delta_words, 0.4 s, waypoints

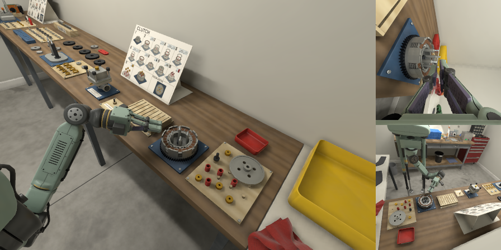R -74 437 472, 98 20 6, 20 -98 1, 6. Base. Camera 547, 5 66 75, 100 -8 0

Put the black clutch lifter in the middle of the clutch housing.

R up 8 tipaway 0 open 2 B500500500
